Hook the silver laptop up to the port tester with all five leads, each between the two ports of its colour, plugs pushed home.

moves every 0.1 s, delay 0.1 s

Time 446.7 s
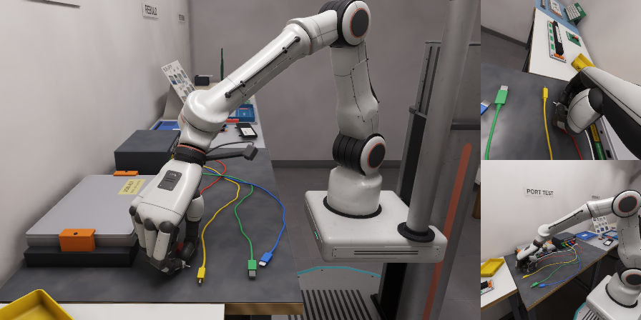C521 R475600385502600499451500413000t524552654i526579656m509562602r486557591l470556582e563491470

R496499496500520501500t501506498m500500495r500500496l500501497
R497499497499516501500t501507497m500500496r500501496l501501497
R498499498499508501500i501494497m500500496r500501496l501501497
Rt501508497m500500496r500501496l500501497
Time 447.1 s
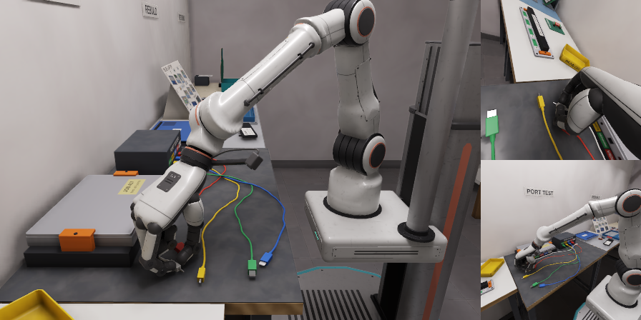C521 R473599383501600498429500430000t524553655i526579657m509561596r486557586l470557578e566490469

hold
Rm500501497r499501497l500501497
hold
Rt501507497m500502498r499502498l500501498
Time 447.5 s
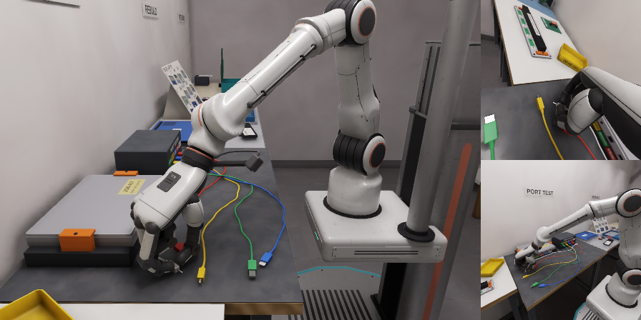C521 R473599383501600498428499431000t524553655i526579657m509562592r486558582l469558574e566490469

R501500500500499500500
R503500499500497500500
R506500497500495500500m500500499r500502499
R509500494500493500500
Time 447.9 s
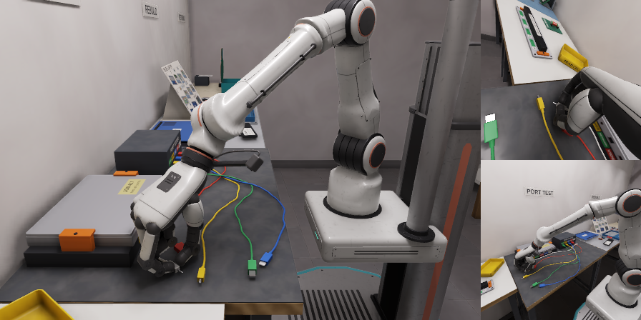C521 R473599383501600498429499430000t524553655i526579657m509564590r486560580l469559573e566490469

R509500494500492500500
R508500495500493500500
R505499497500495500500
R503500499
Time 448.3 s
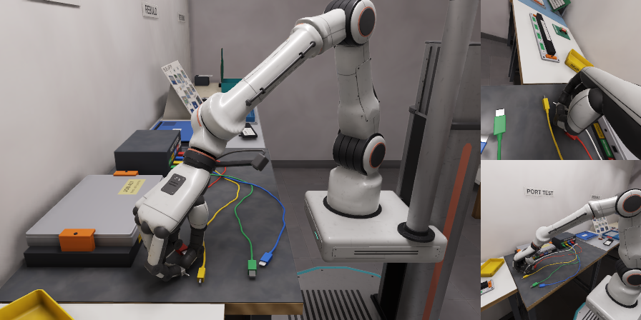C521 R476599380500600499437499422000t524553655i526579657m509564589r486561580l469559572e566490469

hold
hold
Rt501504498i501496498
Rt500501500i500499500
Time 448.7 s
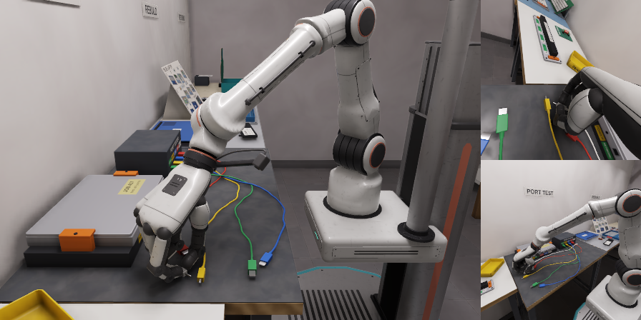C521 R477599380500600499438499421000t524553655i526579657m509564589r486561580l469559572e566490468

Rt500499500i500501500
Rt500498500i500502500
Rt500497500i500503500
R500499501t500496500i499503500
